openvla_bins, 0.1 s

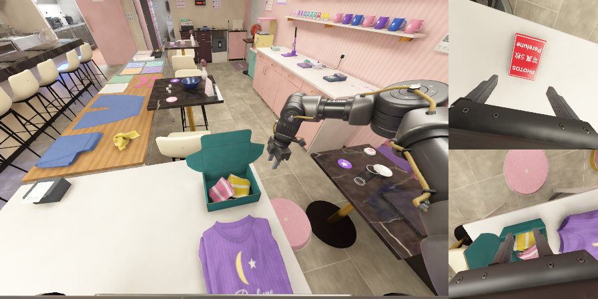R 225 61 696, -5 71 70, 18 69 -70, 40. L -456 519 447, 0 71 71, -97 18 -18, 101. Base. Head 0 45. Camera 757, 0 -71 -71

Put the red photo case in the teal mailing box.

128 128 128 128 128 128 92 130 134 127 128 129 129 233 128 128 128 128 128
